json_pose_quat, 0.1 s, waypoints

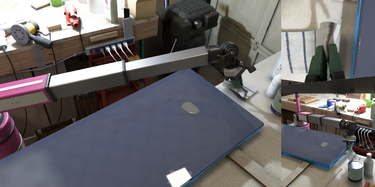R 1116 -493 1006, 20 -45 -87, -92 -40 -1, 8. Camera 284 -1126 1867, 31 64 -71, 90 -43 1
{"arm": {"position": [1.116, -0.493, 1.006], "rotation": [0.136, 0.809, -0.531, 0.213], "gripper": 0.008}}

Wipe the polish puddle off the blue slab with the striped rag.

{"arm": {"position": [0.982, -0.488, 1.005], "rotation": [0.158, 0.744, -0.619, 0.196], "gripper": 0.009}}
